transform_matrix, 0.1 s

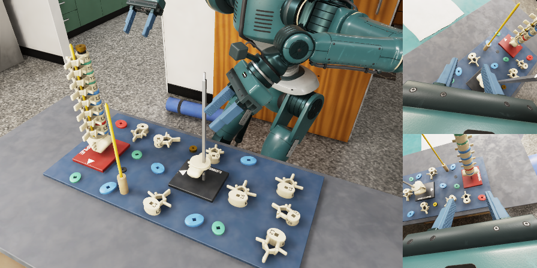R 436 -185 327, 64 34 -69, 47 -88 1, 60. L 518 322 314, 65 -30 -70, -43 -90 0, 48. Base. Camera 862 756 701, -46 -64 -61, -81 59 0
right matrix: 0.606 0.475 0.639 0.436 0.333 -0.880 0.339 -0.185 0.723 0.008 -0.691 0.327; gripper: 0.060
left matrix: 0.631 -0.431 0.645 0.518 -0.305 -0.902 -0.305 0.322 0.714 -0.004 -0.701 0.314; gripper: 0.048
base: 0.000 0.000 0.000

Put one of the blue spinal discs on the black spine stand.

right matrix: 0.551 0.596 0.584 0.450 0.416 -0.803 0.427 -0.183 0.723 0.008 -0.691 0.303
left matrix: 0.630 -0.431 0.645 0.529 -0.305 -0.902 -0.305 0.322 0.714 -0.004 -0.700 0.270; gripper: 0.047
